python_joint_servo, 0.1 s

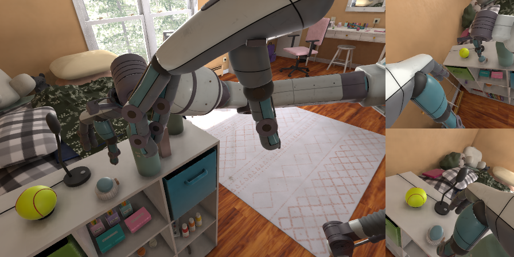R joints 112 4 -53 59 26 -91 69, 1007 49 188, 15 14 -98, 88 -47 6, 88, tips 21 4 153, 30 112 155, 6 112 154. L joints 139 55 -70 106 81 -98 49, 696 257 395, 0 0 -100, -100 0 0, 119, tips 21 14 152, 30 -130 154, 6 -130 154. Torso joints 389. Camera 690 455 540, 11 -82 -56, -99 -9 -6
right.servo_j([1.952, 0.071, -0.929, 1.037, 0.452, -1.592, 1.204])
right.gripper.move(0.088)
right.move_thumb(0.021, 0.004, 0.153)
right.move_index(0.030, 0.112, 0.155)
right.move_middle(0.006, 0.112, 0.154)
left.servo_j([2.434, 0.963, -1.215, 1.858, 1.422, -1.710, 0.854])
left.gripper.move(0.119)
left.move_thumb(0.021, 0.014, 0.152)
left.move_index(0.030, -0.130, 0.154)
left.move_middle(0.006, -0.130, 0.154)
torso.move(0.389)

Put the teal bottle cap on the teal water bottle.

right.servo_j([1.985, -0.018, -0.983, 0.802, 0.454, -1.564, 1.214])
right.move_index(0.030, 0.112, 0.154)
right.move_middle(0.006, 0.113, 0.154)
left.servo_j([2.437, 0.962, -1.213, 1.857, 1.424, -1.711, 0.854])
torso.move(0.387)
